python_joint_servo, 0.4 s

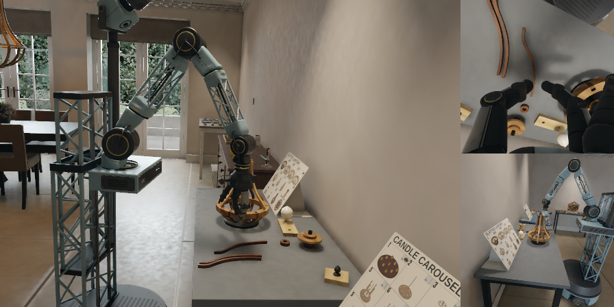R joints -9 29 -18 124 18 30 -141, 584 -60 150, 0 0 -100, -47 88 0, 15, tips 0 -20 175, 30 125 157, 0 18 178, -30 123 158. Torso joints 493. Base. Camera 655 -1475 674, -8 98 -20, 99 10 5
arm.servo_j([-0.152, 0.509, -0.316, 2.162, 0.318, 0.517, -2.466])
arm.gripper.move(0.015)
arm.move_thumb(0.000, -0.020, 0.175)
arm.move_index(0.030, 0.125, 0.157)
arm.move_middle(0.000, 0.018, 0.178)
arm.move_ring(-0.030, 0.123, 0.158)
torso.move(0.493)
base.move(0.000, 0.000, 0.000)

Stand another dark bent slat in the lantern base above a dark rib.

arm.servo_j([-0.010, 0.651, -0.168, 2.145, 0.307, 0.363, -2.666])
arm.move_ring(-0.030, 0.125, 0.157)
